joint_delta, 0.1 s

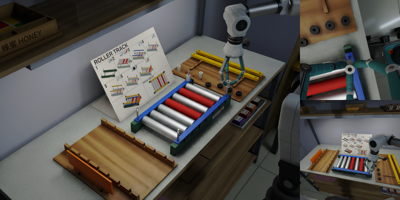R joints 134 63 -123 119 -75 84 96, 417 -241 957, 0 0 -100, -70 72 0, 15, tips 0 -14 199, 12 6 199, -12 6 199. Torso joints 280. Base. Camera -110 938 1815, 51 -61 -61, -77 -64 -1

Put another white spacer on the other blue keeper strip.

R498500499500497498500485t500508498i491494497m508494497 B500500500
